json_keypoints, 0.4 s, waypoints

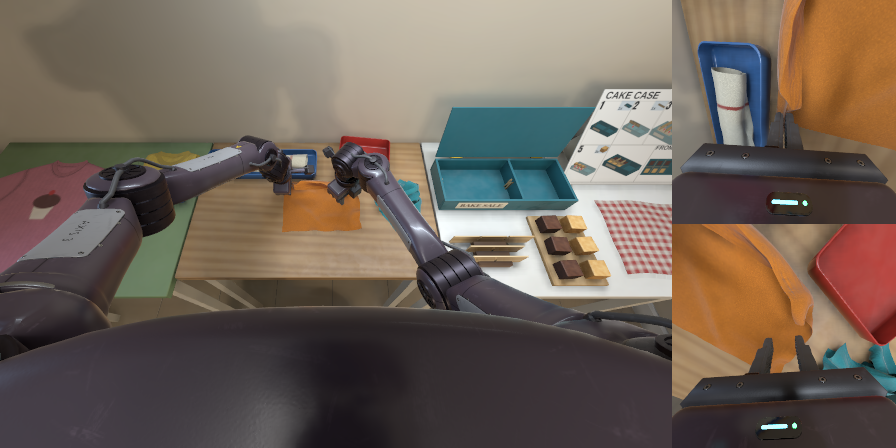R 582 -31 64, 15 0 -99, 66 -74 10, 31. L 661 164 32, 41 0 -91, -91 1 -41, 2. Base. Head 0 62. Camera 122 1 755, 47 0 -89, 0 -100 0
{"right": {"points": [564.7, -30.6, 183.1, 565.3, -12.2, 61.7, 599.3, -50.2, 67.0]}, "left": {"points": [611.7, 163.5, 141.4, 650.4, 163.8, 27.2, 670.9, 163.7, 36.4]}, "base": [0.0, 0.0, 0.000], "head": [0.000, 1.082]}

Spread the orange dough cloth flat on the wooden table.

{"right": {"points": [562.9, -32.2, 183.6, 562.9, -12.6, 62.5, 595.5, -51.9, 67.0]}, "left": {"points": [611.9, 163.6, 141.2, 649.1, 164.0, 26.4, 672.5, 163.8, 36.9]}, "base": [-0.1, 0.1, 0.000], "head": [-0.001, 1.081]}
